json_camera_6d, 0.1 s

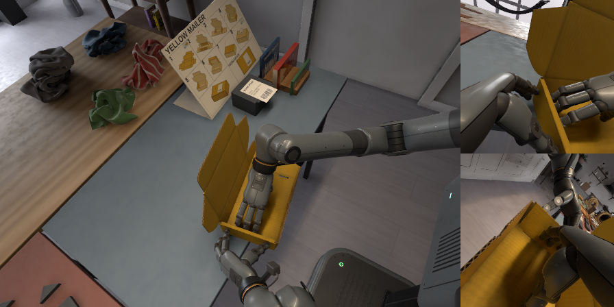R 83 160 807, -1 57 82, -38 76 -53, 96, tips 17 -28 115, 30 119 116, 6 119 118, -19 121 112. L 38 235 732, 33 -29 90, 94 15 -30, 95, tips 18 10 123, 28 -100 125, 6 -102 125, -18 -103 121. Base. Camera 794, -10 -55 -83
{"right": {"position": [0.083, 0.160, 0.807], "rotation": [0.926, 0.312, -0.211, -0.377, 0.760, -0.529], "gripper": 0.096, "thumb": [0.017, -0.028, 0.115], "index": [0.030, 0.119, 0.116], "middle": [0.006, 0.119, 0.118], "ring": [-0.019, 0.121, 0.112]}, "left": {"position": [0.038, 0.235, 0.732], "rotation": [0.049, -0.946, -0.319, 0.941, 0.151, -0.302], "gripper": 0.095, "thumb": [0.018, 0.010, 0.123], "index": [0.028, -0.100, 0.125], "middle": [0.006, -0.102, 0.125], "ring": [-0.018, -0.103, 0.121]}, "base": [0.000, 0.000, 0.000]}

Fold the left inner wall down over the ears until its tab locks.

{"right": {"position": [0.080, 0.168, 0.797], "rotation": [0.931, 0.298, -0.210, -0.364, 0.781, -0.507], "gripper": 0.096, "thumb": [0.017, -0.029, 0.115], "index": [0.031, 0.130, 0.109], "middle": [0.006, 0.135, 0.109], "ring": [-0.019, 0.122, 0.112]}, "left": {"position": [0.045, 0.229, 0.742], "rotation": [0.041, -0.945, -0.324, 0.937, 0.149, -0.315], "gripper": 0.080, "thumb": [0.030, -0.010, 0.127], "index": [0.027, -0.083, 0.128], "middle": [0.006, -0.102, 0.125], "ring": [-0.018, -0.102, 0.121]}, "base": [0.000, 0.000, 0.000]}
